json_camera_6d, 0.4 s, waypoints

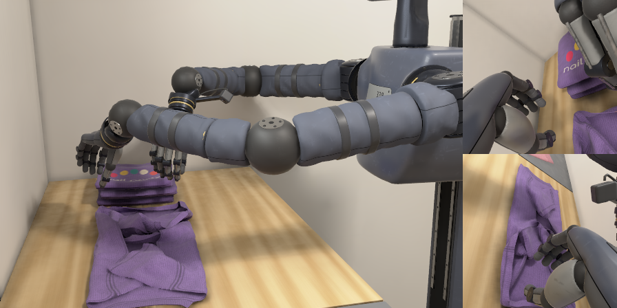R -121 40 1214, -5 97 22, -18 21 -96, 37, tips 15 21 124, 21 73 126, 4 73 125, -13 73 122, -28 75 109. L -292 47 1190, -32 86 40, 41 50 -76, 36, tips 15 -21 125, 21 -72 125, 4 -73 125, -13 -73 122, -28 -75 109. Base. Camera 1226, -2 -97 -23
{"right": {"position": [-0.121, 0.040, 1.214], "rotation": [0.981, 0.090, -0.169, -0.185, 0.206, -0.961], "gripper": 0.037, "thumb": [0.015, 0.021, 0.124], "index": [0.021, 0.073, 0.126], "middle": [0.004, 0.073, 0.125], "ring": [-0.013, 0.073, 0.122], "little": [-0.028, 0.075, 0.109]}, "left": {"position": [-0.292, 0.047, 1.190], "rotation": [0.853, 0.078, 0.516, 0.413, 0.505, -0.758], "gripper": 0.036, "thumb": [0.015, -0.021, 0.125], "index": [0.021, -0.072, 0.125], "middle": [0.004, -0.073, 0.125], "ring": [-0.013, -0.073, 0.122], "little": [-0.028, -0.075, 0.109]}, "base": [0.000, 0.000, 0.000]}

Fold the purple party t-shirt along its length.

{"right": {"position": [-0.121, 0.045, 1.190], "rotation": [0.989, 0.079, -0.128, -0.142, 0.208, -0.968], "gripper": 0.037, "thumb": [0.015, 0.020, 0.125], "index": [0.021, 0.073, 0.126], "middle": [0.004, 0.073, 0.125], "ring": [-0.013, 0.073, 0.122], "little": [-0.027, 0.075, 0.109]}, "left": {"position": [-0.291, 0.055, 1.159], "rotation": [0.829, 0.068, 0.555, 0.454, 0.498, -0.739], "gripper": 0.036, "thumb": [0.015, -0.021, 0.125], "index": [0.021, -0.072, 0.125], "middle": [0.004, -0.073, 0.125], "ring": [-0.012, -0.073, 0.122], "little": [-0.028, -0.075, 0.109]}, "base": [0.000, 0.000, -0.054]}
